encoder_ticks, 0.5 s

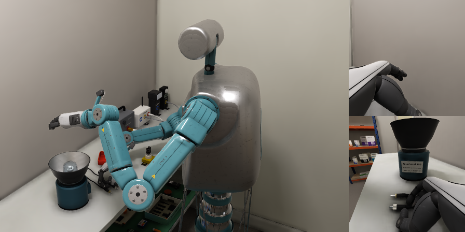R joints 36 3 -49 75 60 -51 7, 422 136 -2, -43 51 -74, 77 64 0, 8, tips 18 31 106, 18 63 107, 6 44 74. L joints 38 41 -11 129 38 -77 92, 546 211 314, 45 -70 -55, -84 -54 -1, 96, tips 15 12 123, 21 -106 124, 4 -106 125. Torso joints 287. Base. Camera -64 1269 878, 19 -89 -41, -97 -22 4
2461,2077,1492,2898,2729,1468,2131,8,18,31,106,18,63,107,6,44,74,2478,2517,1922,3520,2475,1178,3091,96,15,12,123,21,-106,124,4,-106,125,287,0,0,2048

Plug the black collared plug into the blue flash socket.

2461,2076,1492,2895,2730,1467,2130,1,18,36,106,19,57,108,7,44,74,2478,2517,1922,3520,2475,1178,3091,96,15,12,123,21,-106,124,4,-106,125,287,0,0,2048
